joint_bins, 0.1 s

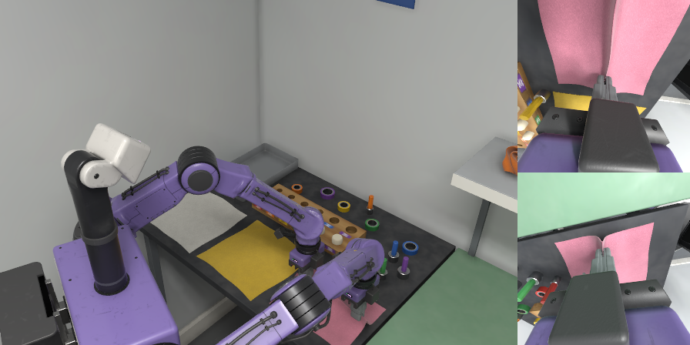R joints 110 -2 35 54 123 75 -96, 623 -68 46, 1 -1 -100, -95 -30 -1, 2. L joints 128 -12 11 79 12 -56 -39, 568 101 43, 0 0 -100, -95 -31 0, 2. Torso joints 688. Base. Camera -20 -801 1159, 36 74 -57, 89 -45 -2

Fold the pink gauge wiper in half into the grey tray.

131 129 130 127 128 134 124 0 133 129 129 130 129 124 129 0 128 128 128 128
